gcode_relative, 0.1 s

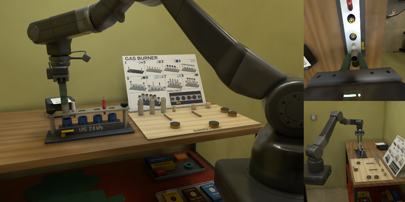R 397 598 137, 0 0 -100, -97 -25 0, 23. Base. Camera -409 337 325, 97 -6 -24, -6 -100 -1

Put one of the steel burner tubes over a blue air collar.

G91 G1 X0.0 Y-0.3 Z-2.8 A0.0 B0.0 C0.0 S0.0
